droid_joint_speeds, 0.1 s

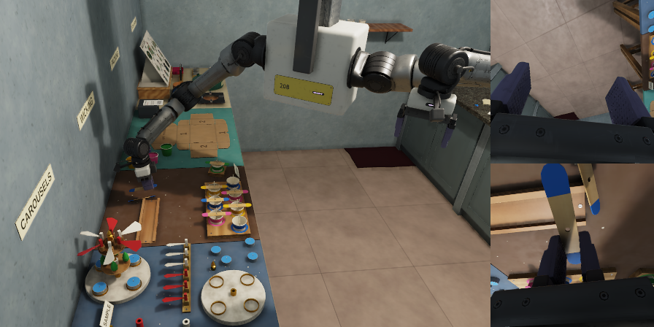R joints -7 51 -7 86 58 -80 51, 337 -516 97, -9 13 -99, -78 -63 -1, 20. L joints 147 78 -127 122 109 -100 42, 369 402 584, 0 0 -100, 0 -100 0, 94. Torso joints 554. Base. Camera 1298 408 1000, -76 -39 -53, -47 88 3

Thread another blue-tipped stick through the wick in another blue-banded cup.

[-0.75, 0.06, 0.25, 0.92, -0.20, 0.12, 0.62, 0.83, 0.00, 0.00, 0.00, 0.00, 0.00, 0.00, 0.00, 0.00, 0.000, 0.000, 0.000, 0.00]
